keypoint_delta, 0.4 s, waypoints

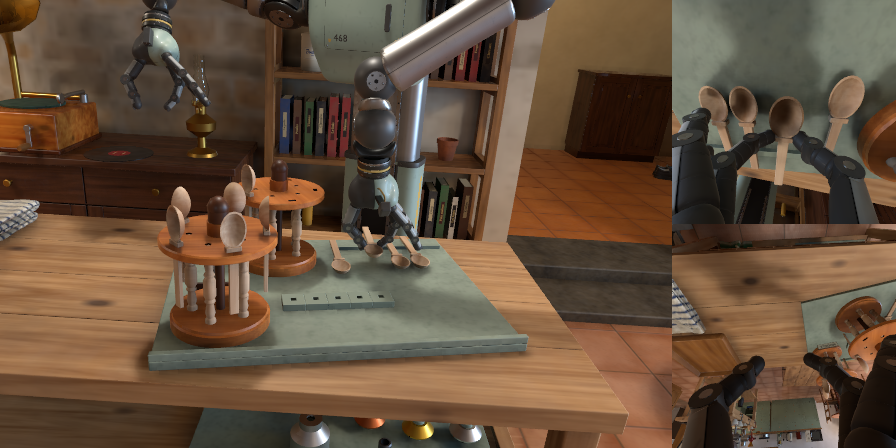R -364 170 1100, 3 90 -43, 100 -3 1, 44, tips 0 -32 144, 23 103 129, 0 30 147, -23 103 129. L 92 392 957, 6 99 16, -99 8 -9, 18, tips 0 18 145, 23 -86 141, 0 -17 146, -23 -89 140. Base. Camera 451, 2 35 94, 100 -6 0

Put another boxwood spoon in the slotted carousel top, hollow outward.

R500500500495500499504500500t500499500i500500500m500500500r500500500 L500499500514498502485500499t500493498i500506503m500510496r500505503 B500500500
